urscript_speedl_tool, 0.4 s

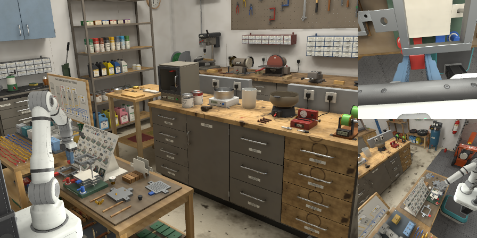R -669 759 1750, -1 100 0, 72 0 -69, 25. Base. Camera 954, -1 29 96, 100 5 0

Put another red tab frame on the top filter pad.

speedl(in_tool([0.001, 0.003, 0.017, 0.00, 0.03, 0.00]), a=5)
rq_move(255)
set_base([0.000, 0.000, 0.000])
